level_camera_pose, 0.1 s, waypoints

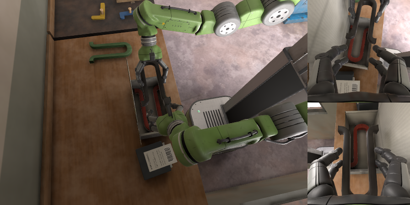R 18 672 376, 11 78 -62, -98 0 -18, 77, tips 18 -46 147, 18 46 146, -18 49 146, -18 -49 146. L 52 617 208, -21 79 58, 94 0 34, 60, tips 18 41 147, 18 -35 147, -18 -36 147, -18 36 146. Base. Camera 803, 3 93 38, 100 -3 0
R504668344511578438402500482077t500500500i500500500m500500500r500500500 L513654302479579558594500534060t500500500i500500500m500500500r500500500 B500500500

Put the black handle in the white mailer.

R506671323512577438402500481077t500499500m500458492r500542492 L509648278476578557591499541034t500483500i500512500m500512500r500488500
